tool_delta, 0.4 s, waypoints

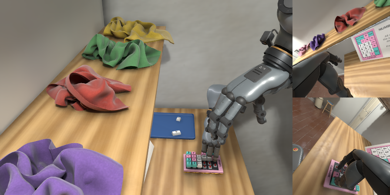R 227 664 796, 1 99 11, -37 11 -92, 13, tips 17 24 123, 25 63 125, 6 44 73, -13 40 64. L 181 323 482, 0 100 0, 95 0 32, 96, tips 17 13 122, 29 -106 123, 6 -107 125, -18 -107 121. Camera 715, -1 47 88, 100 3 0

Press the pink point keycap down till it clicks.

R502509496463510500498t499503500i500502500m500500501r500500502 L500500500500500500500
